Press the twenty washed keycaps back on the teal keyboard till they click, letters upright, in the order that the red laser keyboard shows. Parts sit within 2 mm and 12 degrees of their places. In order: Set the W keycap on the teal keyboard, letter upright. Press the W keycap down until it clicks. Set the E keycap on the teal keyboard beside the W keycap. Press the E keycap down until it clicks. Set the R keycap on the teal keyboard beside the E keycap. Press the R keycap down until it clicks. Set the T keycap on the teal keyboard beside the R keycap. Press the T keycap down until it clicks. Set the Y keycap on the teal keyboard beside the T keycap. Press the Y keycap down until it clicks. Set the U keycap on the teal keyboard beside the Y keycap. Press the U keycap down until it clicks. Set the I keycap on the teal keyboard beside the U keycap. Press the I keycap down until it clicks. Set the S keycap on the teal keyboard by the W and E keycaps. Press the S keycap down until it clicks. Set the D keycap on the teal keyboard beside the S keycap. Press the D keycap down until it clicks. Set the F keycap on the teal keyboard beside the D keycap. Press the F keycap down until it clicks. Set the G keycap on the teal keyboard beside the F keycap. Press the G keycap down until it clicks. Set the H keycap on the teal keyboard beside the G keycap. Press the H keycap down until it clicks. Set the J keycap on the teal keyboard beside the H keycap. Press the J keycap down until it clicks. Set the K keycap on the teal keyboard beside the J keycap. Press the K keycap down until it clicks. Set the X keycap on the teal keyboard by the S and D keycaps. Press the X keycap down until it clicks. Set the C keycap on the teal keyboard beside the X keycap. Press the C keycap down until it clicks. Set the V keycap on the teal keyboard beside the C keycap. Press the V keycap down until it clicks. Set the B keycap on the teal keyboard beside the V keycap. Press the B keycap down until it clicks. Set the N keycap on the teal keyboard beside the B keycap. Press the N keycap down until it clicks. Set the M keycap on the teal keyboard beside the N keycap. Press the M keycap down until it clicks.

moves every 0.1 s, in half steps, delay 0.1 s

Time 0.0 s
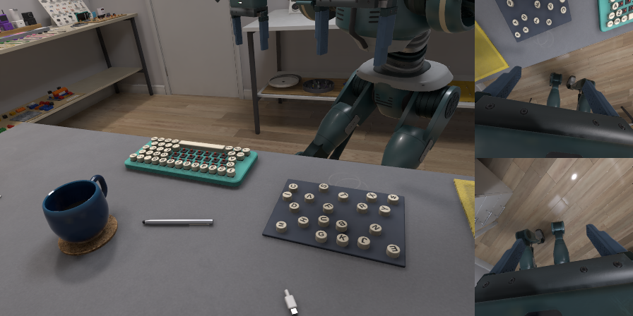C531 R503554486500600500443500582110e488511558 L543541390500600499442500582110e617498381

hold
B504499497
B515495491
B529489482
B542484474
B551481468
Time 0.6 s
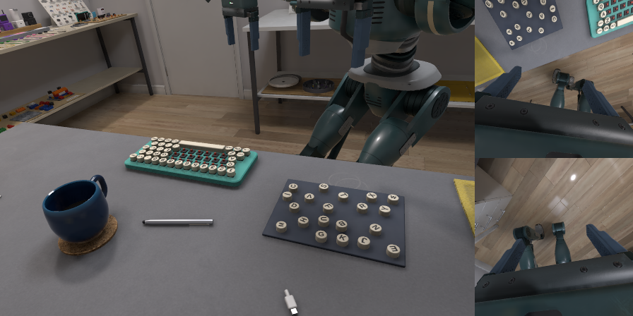C531 R495554487500600500446500584110e483511560 L531541390499600500445500584110e608498380

B555479466
B554480466
B548482469
B539486475
B526490484
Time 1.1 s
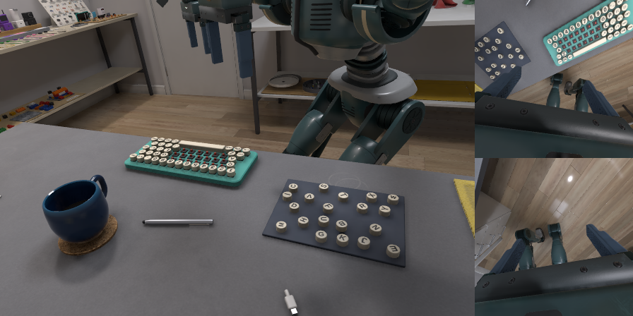C531 R464554494501600500456500590110e462511568 L489541393500600500456500590110e564498374

B511496493
hold
hold
hold
hold
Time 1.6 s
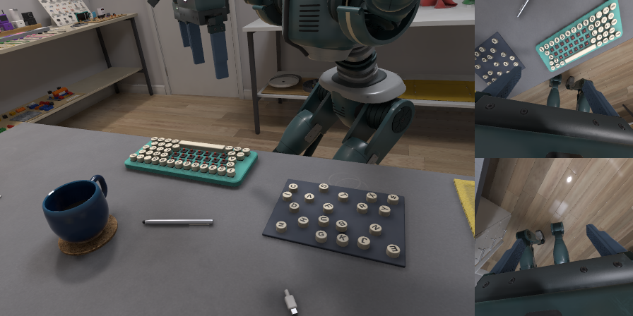C531 R460554496501600500458500591110e457511570 L482541394500600500457500590110e553498373

hold
hold
L505504497500500500460
L515510492500500500460
L533518483500498500460
L551528472500496500460
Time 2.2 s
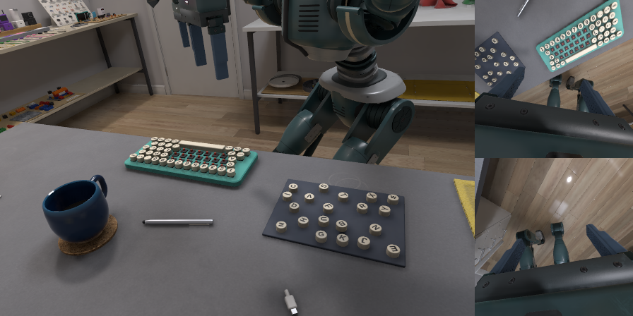C531 R460554496501600500458500591110e457511570 L483542394500600499458500591095e555498373

L573540463500496500460
L588550455500496500460
L601558449500494500460
L608562445501494498464
L613564444501494498500
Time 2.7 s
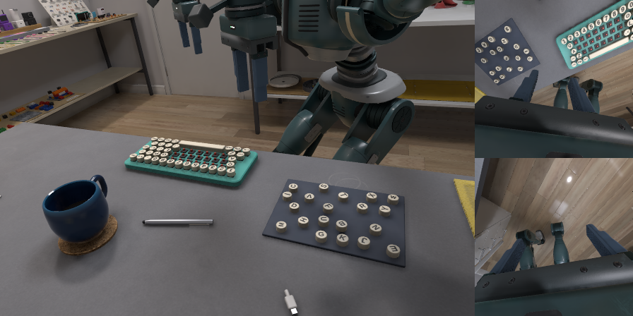C531 R460554496501600500458500591110e457511570 L503553383499600499454500589050e576509366

L611564444500494500500
L611568444500494500500
L608570445501494498500
L605570448501492498500e596572546
L596564451
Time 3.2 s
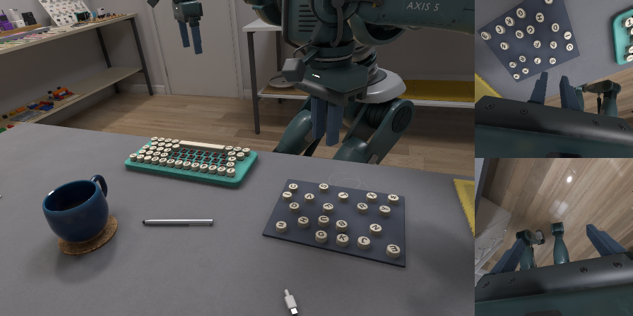C531 R460554496501600500458500591110e457511570 L533571368499600500449500586023e607529370

L581550457500496500500
L569538463500496500500
L551522472500496500500
L536512480
L521504488
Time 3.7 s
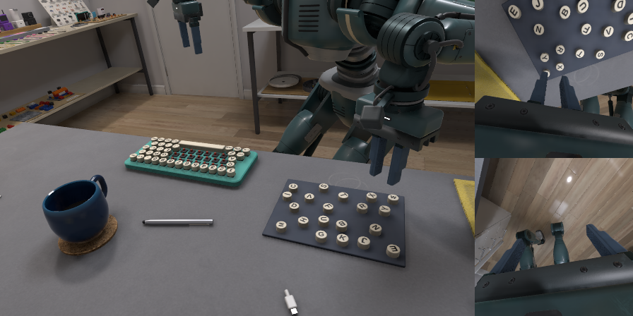C531 R460554496501600500458500591110e457511570 L553584358499600501445499584023e624541381

L512502495498498499500
hold
hold
hold
L501516503501500498500e503508503
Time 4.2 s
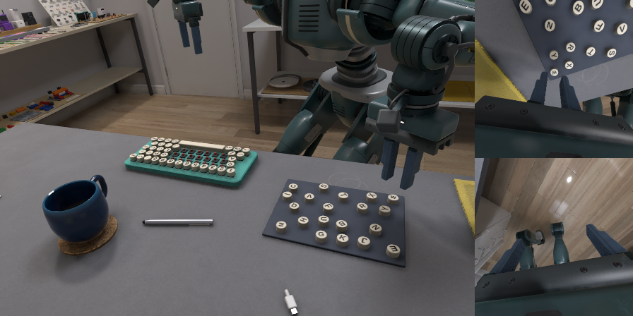C531 R460554496501600500458500591110e457511570 L557584356500600500444500583023e626542383

L504532506
L504538506
L503534503
L501526503
L500516500
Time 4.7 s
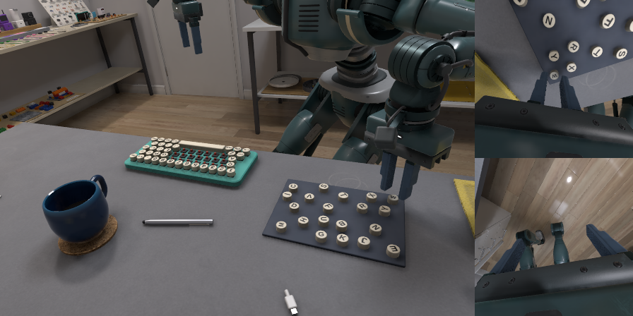C531 R460554496501600500458500591110e457511570 L557591357501600500444500583023e627543384

L500508500
L500504500
L500502500
hold
hold
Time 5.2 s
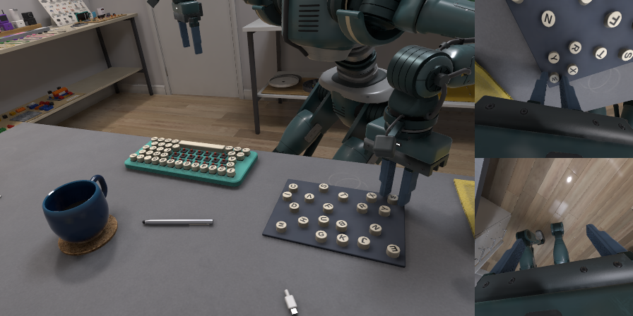C531 R460554496501600500458500591110e457511570 L557594357501600500444500583023e627543384

L500500500498500499477
hold
L500500500500500500500
hold
hold
hold
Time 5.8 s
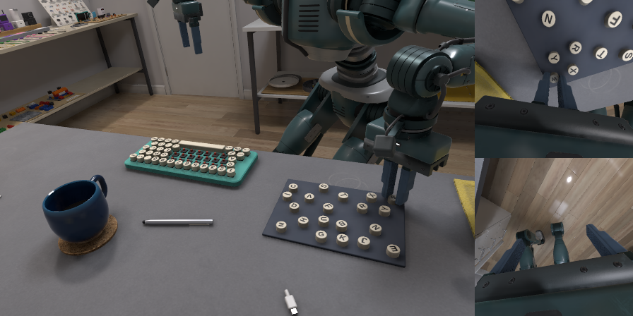C531 R460554496501600500458500591110e457511570 L557594357501600499444501583015e627543384

L500484500
L497468501500502500500
L492462504500510500500
L483464507500520500500e485498487
L470470513500534500500e479494481
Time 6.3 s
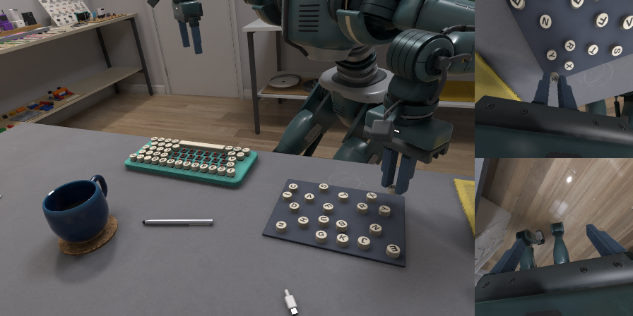C531 R460554496501600500458500591110e457511570 L556588358501600499449501586015e627542383

L458476520500550500500e469484473
L446482524500564500500e461474466
L436488530500574500500
L431496532500580500500
L426500533500584500500
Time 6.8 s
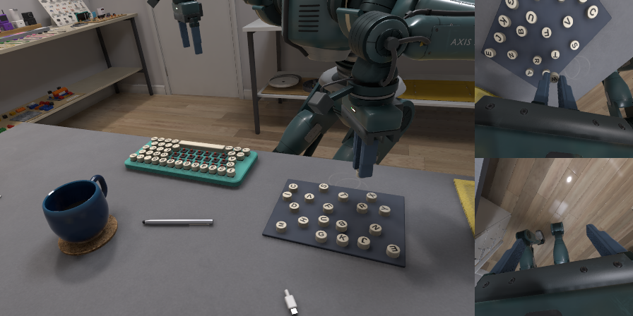C531 R460554496501600500458500591110e457511570 L543582364501600499500501600015e618537376

L426500533500586500500
L426500533502586501500
L426500533502586501500
L426500533500586500500
L426500533499586502500e423458483
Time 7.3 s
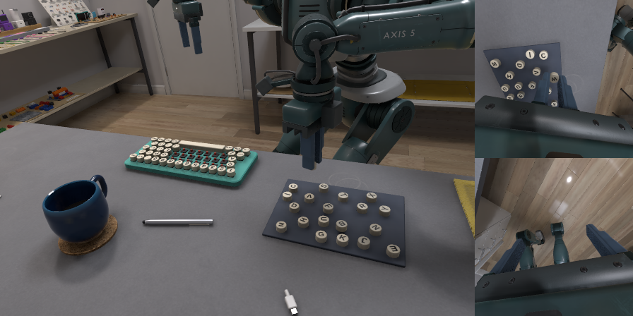C531 R460554496500600500458500591110e457511570 L523583373501600499571500570015e599526367

L426500533501586503500
L427498531502586501500
L428500533500586500500
L426500533499586502500
L426500533502586501500e418482507
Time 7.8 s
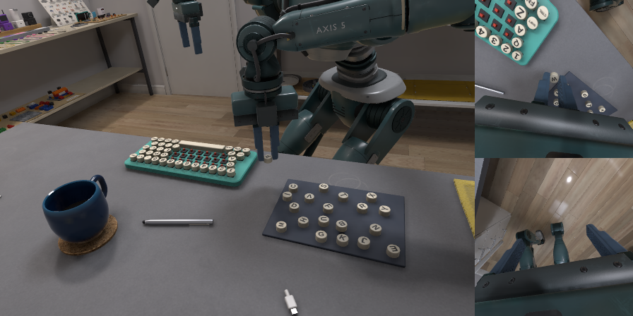C531 R460554496500600500458500591110e457510570 L503583382500600499600500498015e577517364

L431502530502580501500e423484511
L436502528500574500500e431488513
L446502524499564502500e443492513
L455502521501554503500
L466502514502540501500
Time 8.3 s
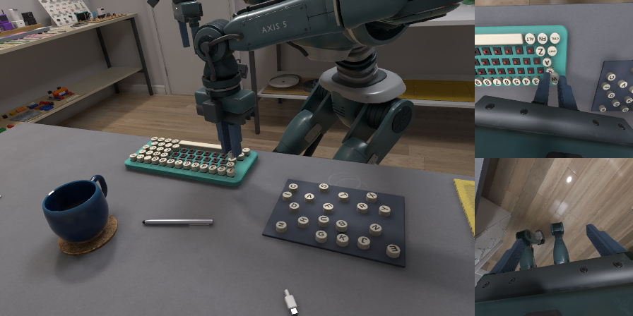C531 R460554496501600500458500591110e457511570 L487583389500600500577500436015e558513367

L476502509500528500500
L485500506500518500500
L492500504499510502500
hold
L500500500500500500500
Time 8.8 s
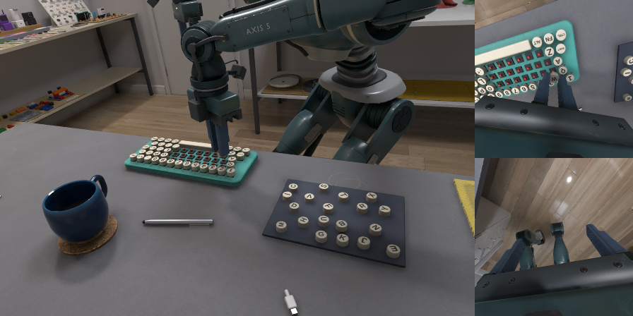C531 R460554496501600500458500591110e457511570 L482583391500600500563500422015e552514369

hold
L500500500
L500502500
L498514499
L496524499
L496524499498502499500
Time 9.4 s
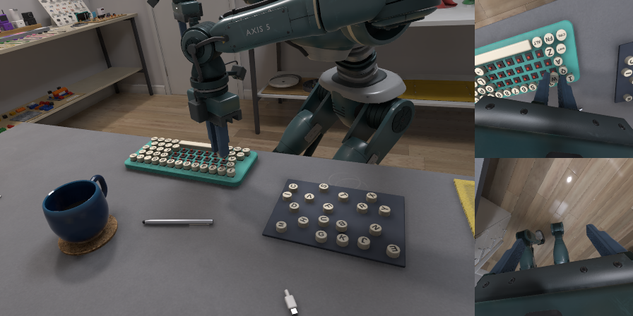C531 R460554496501600500458500591110e457511570 L482584391500600500563500422015e552514369

L498518499
L498514499
L498510499
L500506500
hold
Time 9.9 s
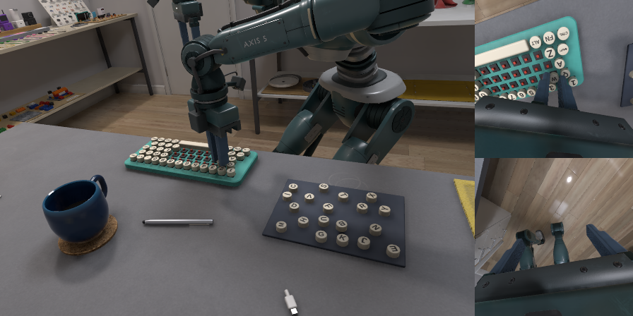C531 R460554496501600500458500591110e457511570 L481589391500600499562499422015e550516369

hold
hold
L500500500500500500510
L500500500500500500506
hold
hold
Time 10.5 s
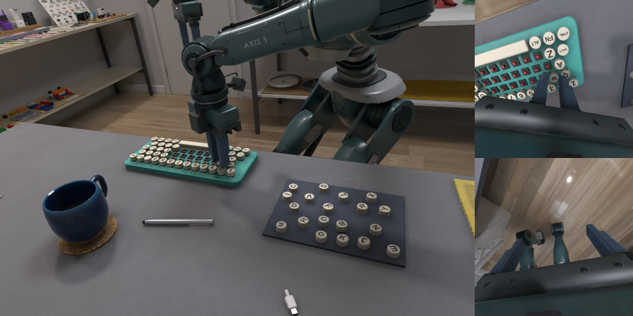C531 R460554496501600500458500591110e457511570 L481589391500600499562499422022e550516369

L500498500
L500496500
hold
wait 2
L500500500500500500478
hold
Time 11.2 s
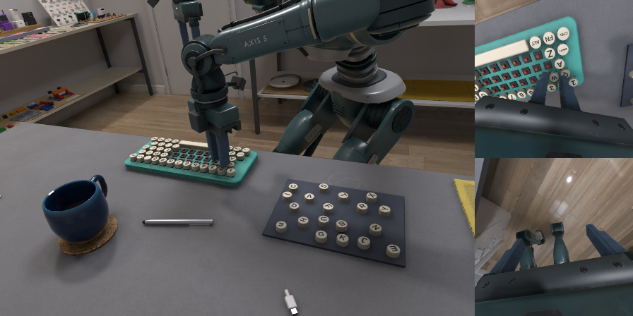C531 R460554496501600500458500591110e457511570 L481589391500600499562499422021e550516369

hold
hold
hold
hold
L500504500
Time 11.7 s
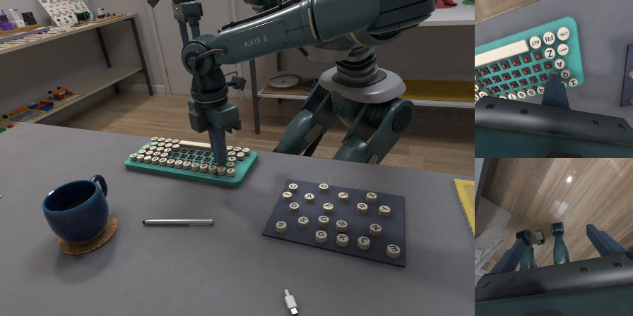C531 R460554496501600500458500591110e457511570 L481589391500600499562499422000e550516369

L500510500
L502518501
L502526501e496504501
L502532501
hold
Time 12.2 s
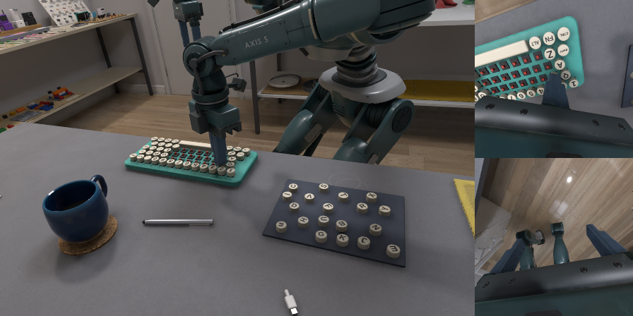C531 R460554496500600500458500591110e457510570 L481590391499600499562499422000e550516369

L502520501
L502500501
L502490501
hold
L500494500
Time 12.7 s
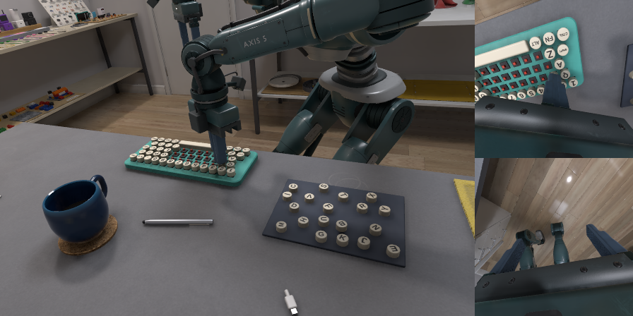C531 R460554496501600500458500591110e457511570 L481589391500600499562499422000e550516369

hold
hold
L506494496500496500523
L513488487500494500500
L528486473500488500500
L543486459500482500500
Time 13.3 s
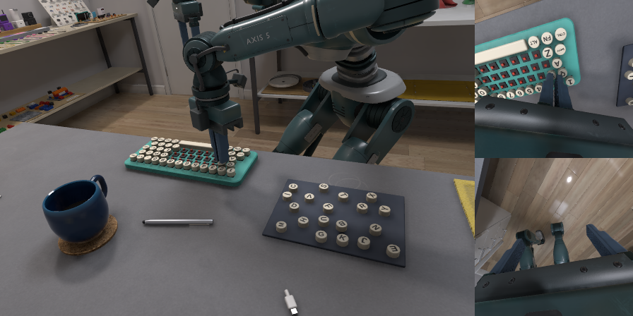C531 R460554496501600500458500591110e457510570 L482587390500600499564499423009e552515368

L563488441500472500500e577500483
L577492426500466500500e593504484
L588494417500462500500e603518487
L594496411500460500500e609524494
L597498408500458500500
